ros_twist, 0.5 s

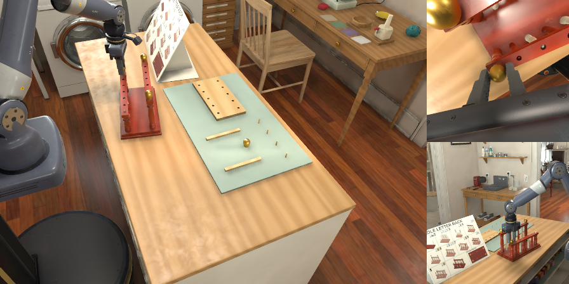R 448 306 134, 0 -1 -100, -36 -93 1, 29. Base. Camera 288 -871 891, 31 63 -71, 91 -40 4

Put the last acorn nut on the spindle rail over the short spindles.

twist: {linear: {x: 0.001, y: -0.001, z: 0.047}, angular: {x: 0.00, y: -0.01, z: 0.01}}
gripper: {position: 0.033}
cmd_vel: {linear: {x: 0.000, y: 0.000}, angular: {z: 0.000}}
